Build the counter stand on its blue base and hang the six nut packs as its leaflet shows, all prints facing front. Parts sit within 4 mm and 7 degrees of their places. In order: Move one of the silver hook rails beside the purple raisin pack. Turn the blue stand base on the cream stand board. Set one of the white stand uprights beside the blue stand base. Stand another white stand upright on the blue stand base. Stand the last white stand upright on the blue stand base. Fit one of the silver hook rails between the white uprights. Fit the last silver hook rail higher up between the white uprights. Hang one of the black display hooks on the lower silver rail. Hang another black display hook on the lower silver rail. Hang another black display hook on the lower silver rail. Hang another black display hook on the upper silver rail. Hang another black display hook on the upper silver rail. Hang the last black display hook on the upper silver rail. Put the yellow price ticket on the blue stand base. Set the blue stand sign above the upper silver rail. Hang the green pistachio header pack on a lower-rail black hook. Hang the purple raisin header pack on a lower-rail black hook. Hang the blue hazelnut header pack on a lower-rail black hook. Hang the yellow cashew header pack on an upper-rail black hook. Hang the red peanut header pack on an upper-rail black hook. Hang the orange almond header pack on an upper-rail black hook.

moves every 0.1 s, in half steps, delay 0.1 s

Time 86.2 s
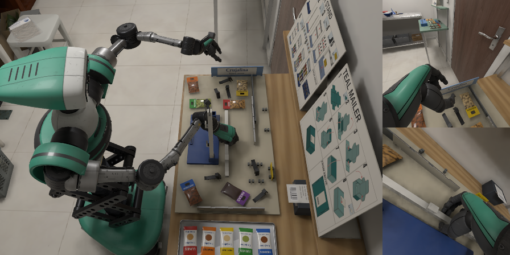C555 R520814447499600500600501495020t515529624i524565625m506564625r490540566l478539559e447757379 L517762530559581495493499400022t515479624i515427626m506457574r490460566l479461560e413741549

Rt500503500i500497500m500496500
Rt500503500i500497500m500495500
Ri500497500m500501500
Rt500501501i500497501m500502500
Rt500498500i500496500
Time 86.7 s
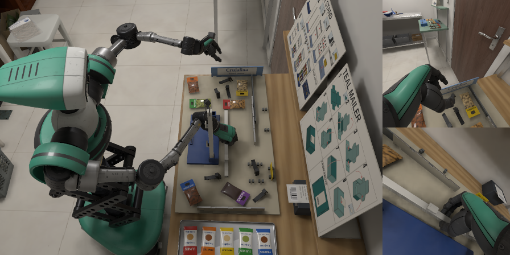C555 R520814448499600500600501495015t515531624i524561625m506562625r490540566l478539559e447757379 L517762530559581495493499400022t515479624i515427626m506457574r490460566l479461560e413741549

Rt500503499i500499499m500497499
Rt501512496i499496498m499493498r500501498l501500498
Rt502520493i499494497m499490496r500500497
R500494500t502520493i498491497m499491496l501500497
R500468500r500500497e509474492
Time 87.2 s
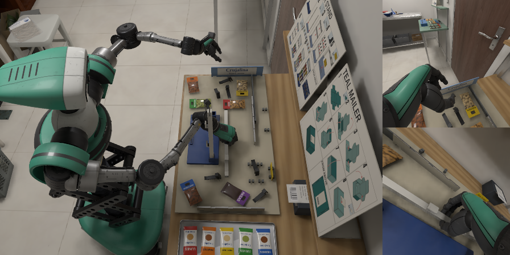C555 R520814448499600500600501495011t515534623i524560625m506560625r490540564l479539558e447757379 L517762530559581495493499400022t515479624i515427626m506457574r490460566l479461560e413741549

R500440500m500491496r500500497l501500497e514458487
R500424500499498498500r500500497e512458488
R497422503496496495500r500500497l500500498e510462493
R494428511487490490500r500501497l500500498e510456502
R490440517479484487500e507458512
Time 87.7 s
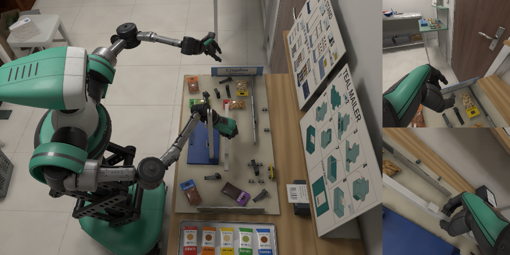C555 R520796448504600496600496498011t515534623i523560625m506560625r490540559l479539554e450746377 L517762530559581495493499400022t515479624i515427626m506457574r490460566l479461560e413741549

R490448522476480484500r500501498l500501498
R490452522475478483500
R489456520475478483500
R489456520475478483500t501518494r499501499l500501499
R489460520475478483500
